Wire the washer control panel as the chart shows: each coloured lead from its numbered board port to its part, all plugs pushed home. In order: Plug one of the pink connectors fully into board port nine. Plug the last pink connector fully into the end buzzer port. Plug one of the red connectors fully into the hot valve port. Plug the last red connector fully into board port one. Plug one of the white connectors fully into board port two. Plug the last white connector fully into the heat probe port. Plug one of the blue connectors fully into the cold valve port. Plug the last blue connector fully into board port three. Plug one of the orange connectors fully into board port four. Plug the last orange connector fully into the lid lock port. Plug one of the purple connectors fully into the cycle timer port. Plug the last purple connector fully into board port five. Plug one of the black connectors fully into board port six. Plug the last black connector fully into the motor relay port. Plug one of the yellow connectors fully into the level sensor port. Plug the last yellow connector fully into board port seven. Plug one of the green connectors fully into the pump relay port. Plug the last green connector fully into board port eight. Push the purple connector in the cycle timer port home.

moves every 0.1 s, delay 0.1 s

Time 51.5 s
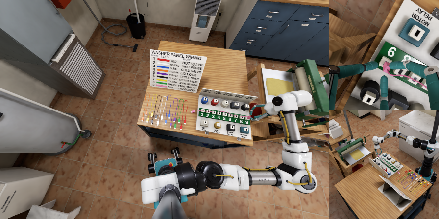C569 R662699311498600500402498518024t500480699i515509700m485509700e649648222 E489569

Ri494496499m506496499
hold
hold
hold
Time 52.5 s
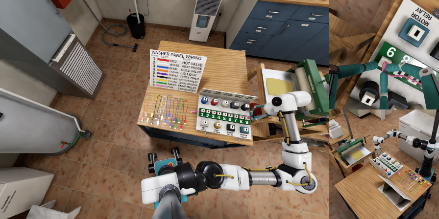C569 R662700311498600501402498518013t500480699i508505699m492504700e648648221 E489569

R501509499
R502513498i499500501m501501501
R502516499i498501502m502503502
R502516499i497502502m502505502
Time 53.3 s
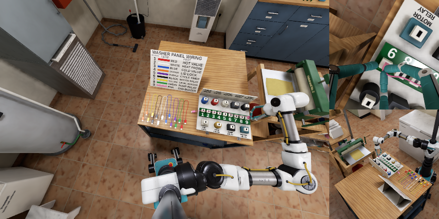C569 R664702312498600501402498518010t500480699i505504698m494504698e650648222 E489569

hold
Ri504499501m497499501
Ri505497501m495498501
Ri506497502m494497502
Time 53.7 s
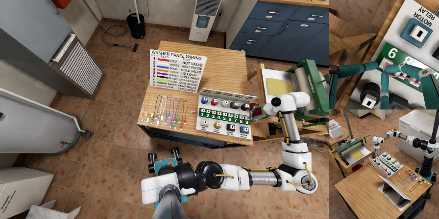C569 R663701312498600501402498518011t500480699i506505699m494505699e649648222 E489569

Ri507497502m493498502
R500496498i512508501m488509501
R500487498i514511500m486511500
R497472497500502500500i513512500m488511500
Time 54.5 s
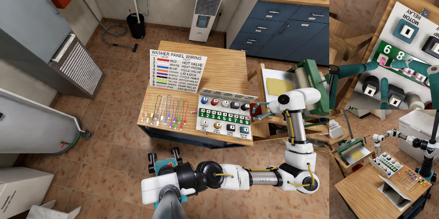C569 R660688310498600501404498527030t500480699i519511699m481511700e648645222 E489569

R471472494499541505500e496469493
R472487497498544505500m501500500e495466491
R474496498498545505500e493462488
R474500499497546505500e493468490
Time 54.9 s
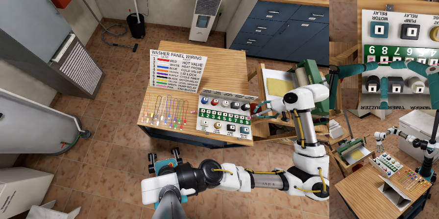C569 R651679308494600501424495565028t500480699i518510699m482510700e647636220 E489569

R475502498497546505500
R475503499497546506500
R476503499496546506500
R476502498496546506500
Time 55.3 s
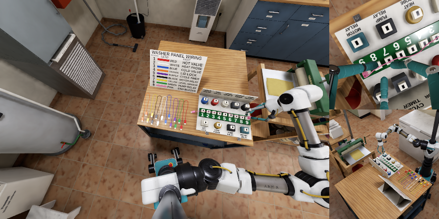C569 R643680308489599502465495593028t500480699i518510699m482510699e645627216 E489569

R476502498495545506500
R475503499495545506500
R476503499494545506500
R476503499493545506500
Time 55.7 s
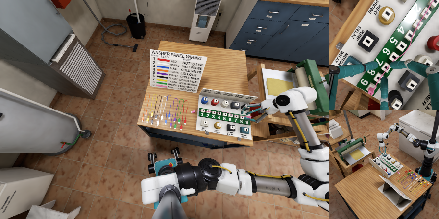C569 R635682308484599503514499599028t500480699i518510699m482510699e644623214 E489569

R476502499493545506500
R476502498492545506500e496489498
R475503498492545506500e498495498
R475503498491545507500e499497499
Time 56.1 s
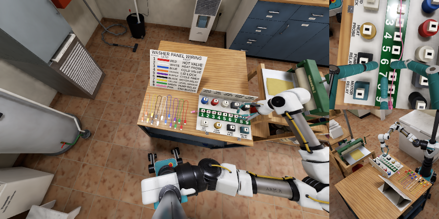C569 R628683308480598504559509580028t500480699i518510699m482510699e643619213 E489569

R475503499491545507500e498495499
R476502499490545507500e496490499
R476502499490545506500e495487499
R476503498489543506500
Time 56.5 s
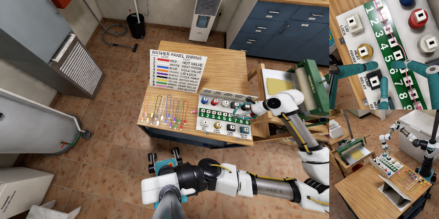C569 R620684308475597505589521542028t500480699i518510699m482510699e642616212 E489569

R478503498490541506500
R480502498491536506500
R483502499492531505500
R487500499494523504500
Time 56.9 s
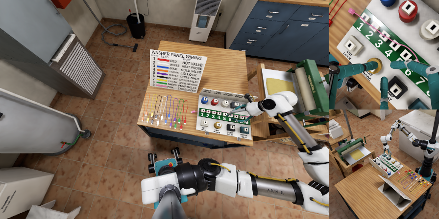C569 R613685308471596506596529498028t500480699i518510699m482510699e640611212 E489569

R491500499
hold
hold
hold
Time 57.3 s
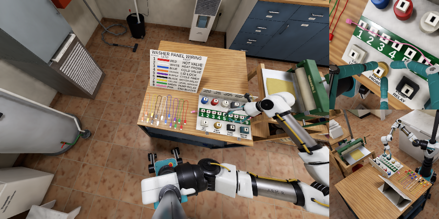C569 R610686308470595506593531482028t500480699i518510699m482510699e638609212 E489569

hold
R500499498500500500500 B502504504
B507515514
R498498499 B513531528
B518543539
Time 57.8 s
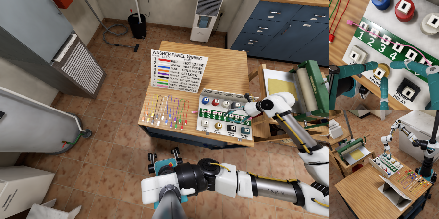C569 R609687308469595506593532481028t500480699i518510699m482511699e635609212 E489569

B520547542
B518542538
B513528527
B506511512
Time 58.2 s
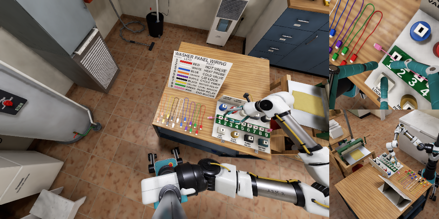C569 R609685307470595506594530481028t500480699i518510699m482511699e638608210 E489569

hold
R510504500
hold
hold
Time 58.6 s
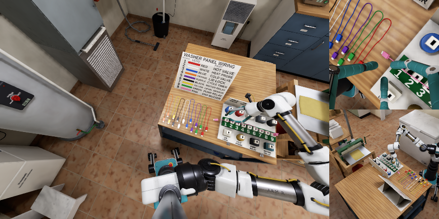C569 R613686309470595506593531481028t500480699i518510699m482511699e641609212 E489569

hold
hold
hold
hold
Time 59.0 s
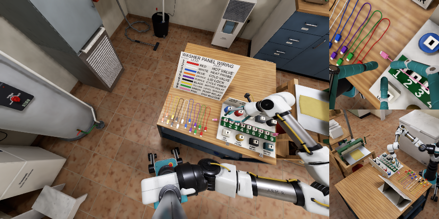C569 R610686308470595506593531481028t500480699i518510699m482510699e638609212 E489569

hold
R499501499
R497509500
R494520501
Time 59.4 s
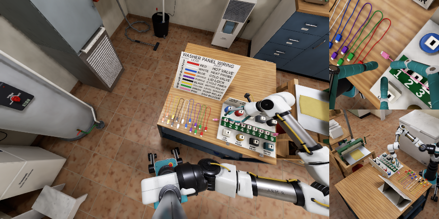C569 R610686308470595506593531481028t500480699i518510699m482511699e638609212 E489569

R491532503
R488541504
R487545505
R487546504500501500500
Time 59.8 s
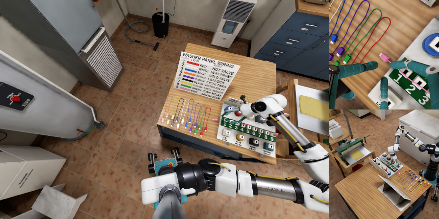C569 R608694309470595506593531481028t500480699i518510699m482511699e639610214 E489569

R489541504
R491534503
R494522501
R496511500
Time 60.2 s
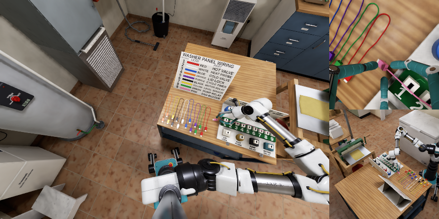C569 R605708311470595506593531481028t500480699i518510699m482511699e641612219 E489569

hold
hold
hold
hold
hold
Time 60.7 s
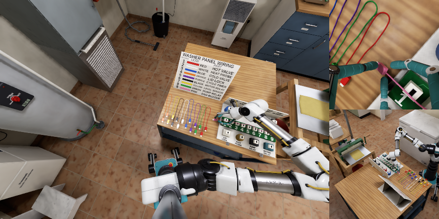C569 R604712311470595506593531480028t500480699i518510699m482511699e641613220 E489569

R498493497499497495500t500494500i505503500m495503500
R497488495498495491500t500492500i507504500m493504500
R497488495498495491500
hold
hold
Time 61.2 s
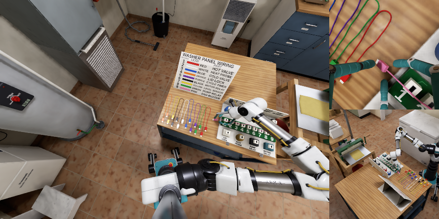C569 R604709310476597503596524484042t500473699i524514699m476514700e640611221 E489569

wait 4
R498499499
hold
hold
hold
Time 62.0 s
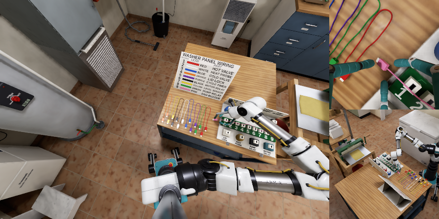C569 R604709310478597503596523484044t500472699i525514699m475514700e640611221 E489569

hold
R498501499501499500500t500505500i496498500m504497500
R496503500
R494507500501499499500t500505500i496498500m504497500
R493509500501499499500t500505500i496498500m504498500
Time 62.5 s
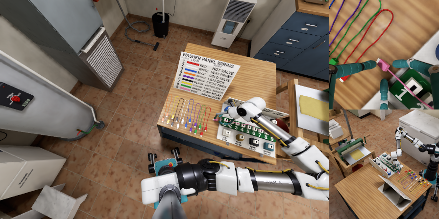C569 R603710310478597503596523485036t500477699i521512699m479512699e640611221 E489569

R494510499t500505500i496498500m504498500
R496510499t500505500i496498500m504498500
R498507499t500505500i496498500m504498500
R499504499t500505500i496498500m504498500
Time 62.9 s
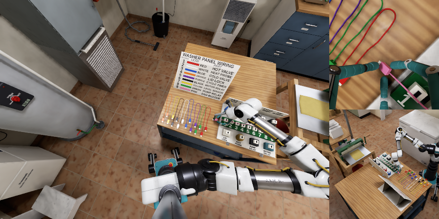C569 R602713310478598504597522486025t500483699i517510699m483509699e641612223 E489569

Rt500505500i496497500m504498500
Rt500505500i496497500m504497500
Rt500505500i496497500m504497500
Rt500505500i500501500m500501500
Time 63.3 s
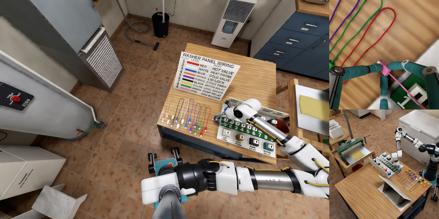C569 R602714310478598504597522486014t500489699i513507700m487507700e641612223 E489569

Rt500505500m500501500
Rt500505500
Rt500502499i495497498m505497498
Rt500506497i488493496m512493496
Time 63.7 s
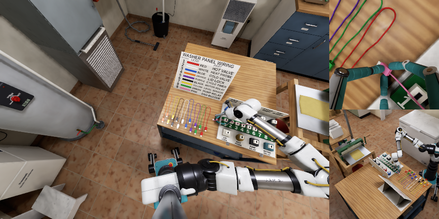C569 R602714310478598504597522486012t500495700i514509700m486508700e641612223 E489569

Rt500511495i482489493m519490493
Rt500513495i481490493m520490492
Rt500511496i481491493
Ri480492492
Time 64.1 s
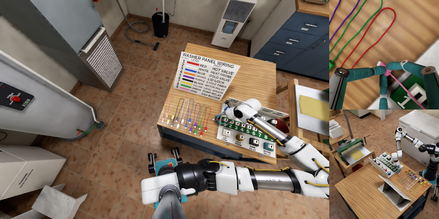C569 R602714310478598504597522486006t500498698i512505699m488505699e641612223 E489569

Rt500509496m520491492
hold
hold
Rt500504498i490496496m510496496
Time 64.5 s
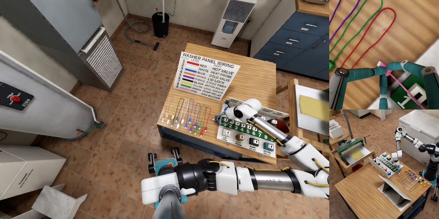C569 R602714310478598504597522486005t500499697i512506699m488505699e641612223 E489569

R499498499t500499500i500499500m500499500
R499497499t500498501i501500500m499500500
R499496499t500498501i501501500m499501500
R500494499t500498501i501501500m499501500
R500493499t500497500i502502500m498502500
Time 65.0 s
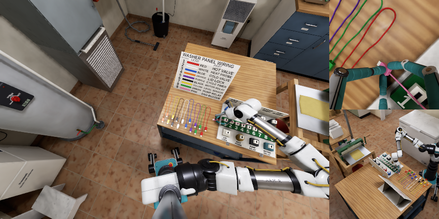C569 R602714310478598504597522486009t500497697i514506700m486506700e641612223 E489569

R502491499t500486501i507504500m494505500
R503490499t500480501i511507500m490507500
R504488498t500481502i511507500m490507500
R504488498t500489501i505504500m494504500
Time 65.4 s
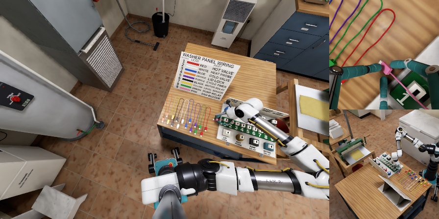C569 R603712310478598504597522486028t500483699i520511700m481510700e641611222 E489569

R503490498i500501500m499501500
Rt500498500
R500497499m501500500
hold
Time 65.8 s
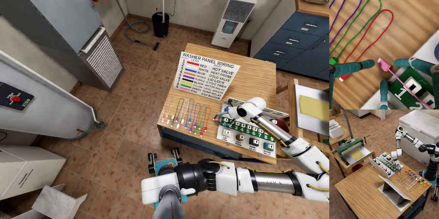C569 R604709310478598504597522486044t500472700i525514700m475514700e640610221 E489569

hold
R498501499t500505500i496497500m505497500
R497504499500501499500
R495508500500502498500t500505500i496497500m505497500
R494510500t500505500i495498500m505497500e503506508
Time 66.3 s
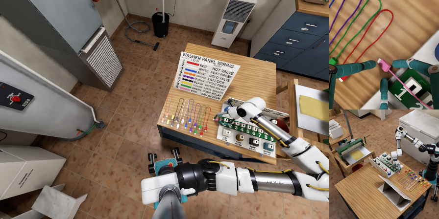C569 R604710310479598504597522486035t500476700i521512700m480511700e640610221 E489569

R495510500500502498500t500505500i495498500m505497500
R497510499t500505500i495498500m505497500
R499507499t500505500i496497500m505497500
R499504499t500505500i496497500m505497500
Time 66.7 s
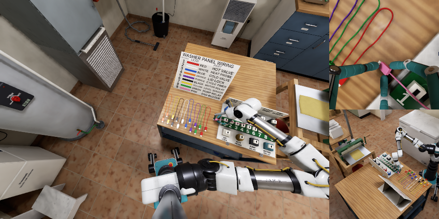C569 R602713310481598504597520484022t500482700i516509700m486508700e641612223 E489569

R499501499500500500500t500505500i496497500m505497500
Rt500505500i499500500m501500500
Rt500505500
Rt500505500
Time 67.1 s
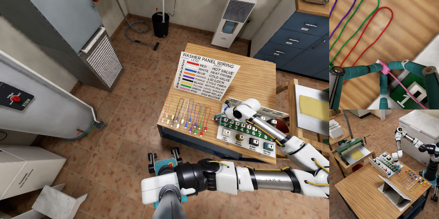C569 R602714310481598504597520484015t500489700i515507700m488506700e641612223 E489569

Rt500505500
Rt500505500m501500499
Rt500502499i496498498m505498498
Rt500506497i488493496m513493496
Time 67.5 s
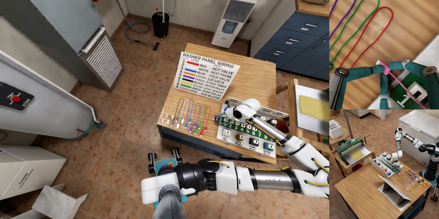C569 R602714310481598504597520484012t500495700i515508700m487507700e641612223 E489569

Rt500511494i481489492m519489492
Rt500513495i479489492m520489492
Rt500511496i479491492
Rt500509497m521491491
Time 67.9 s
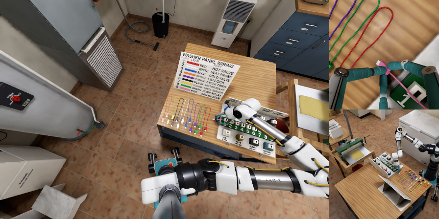C569 R602714310480598504597520484006t500498697i513506699m489504699e641612223 E489569

Rt500508497i479491491
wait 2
R500499499t500504499i489496496m511496496
R500498499t500500501i500500501m500500501
R500497499t500499500i501500500m499500500
R499496499t500498500i501501500m499501500
